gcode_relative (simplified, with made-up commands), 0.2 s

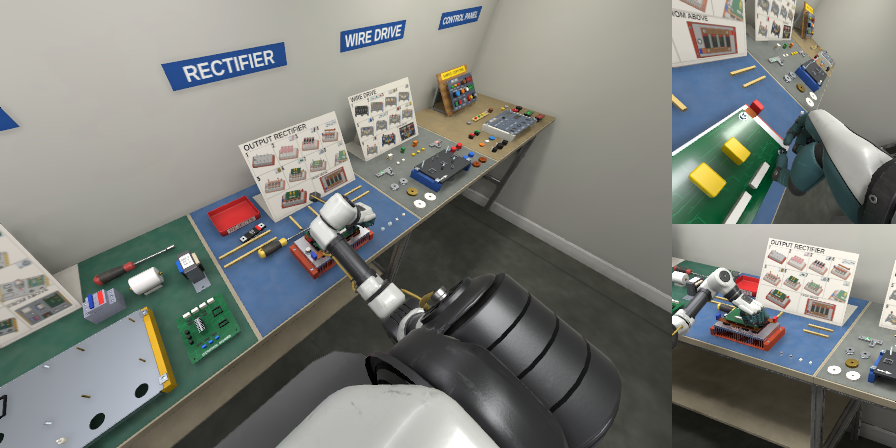R 422 -443 84, 3 -8 -100, 23 -97 8, 6, tips 18 32 106, 18 63 108, 6 43 74, -10 40 66, -22 39 60. Base. Head -39 48. Camera 53 -53 698, 52 -42 -75, -63 -77 0

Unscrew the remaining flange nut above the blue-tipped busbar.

G91 G1 X0.6 Y0.3 Z-0.7 A-0.1 B-0.5 C-1.1 S6.4
